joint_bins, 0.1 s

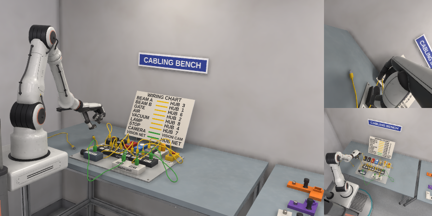R joints -23 17 132 64 -43 -38, 634 110 112, 36 -29 -88, 93 11 34, 12, tips 25 43 155, 25 91 157, 9 62 105, -14 57 94, -30 56 85. Torso joints 573. Base. Camera -796 -1127 671, 85 48 -22, 50 -87 6

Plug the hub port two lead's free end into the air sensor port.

130 128 125 130 138 140 22 128 128 128 128 128 128 128 128 128 128 128 128 128 128 128 128 128 128 128
